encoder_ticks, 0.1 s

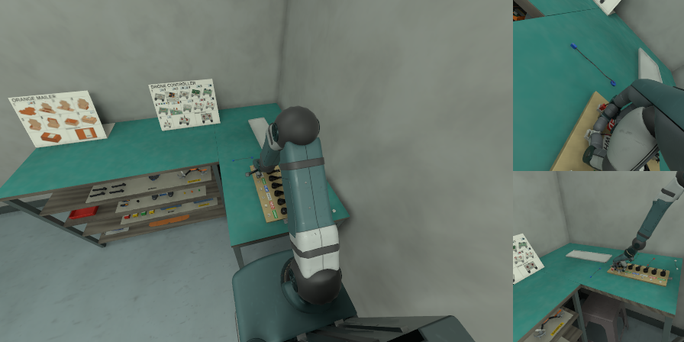R joints 2 39 116 -13 1, 608 -2 14, 2 1 -100, 100 -4 2, 0, tips 17 36 106, 19 54 108, 6 45 66. Torso joints 618. Base. Head -14 49. Camera 15 154 746, 64 -16 -75, -25 -97 0
2069,2488,3363,1905,2056,0,17,36,106,19,54,108,6,45,66,618,0,0,2048,1884,2605

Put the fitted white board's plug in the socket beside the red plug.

2067,2494,3362,1901,2058,0,18,39,105,20,51,106,6,45,65,618,0,0,2048,1884,2605
